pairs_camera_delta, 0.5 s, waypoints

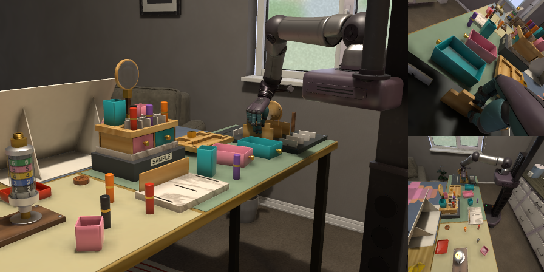R 226 -23 1815, -3 98 22, -60 16 -78, 2, tips 15 37 124, 23 53 125, 7 53 125, -10 40 62, -21 39 56. Base. Camera 452, 1 -97 -24

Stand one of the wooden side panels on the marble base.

position x=+0 y=-25 z=-6 grip=-2 thumb thumb_x=+2 thumb_y=+17 thumb_z=-6 index index_x=-2 index_y=-7 index_z=-3 middle middle_x=-1 middle_y=-8 middle_z=-4 ring ring_x=+0 ring_y=+1 ring_z=-4 little little_x=+0 little_y=+1 little_z=-3 | base forward=+0 left=+0 turn_left=+0.0
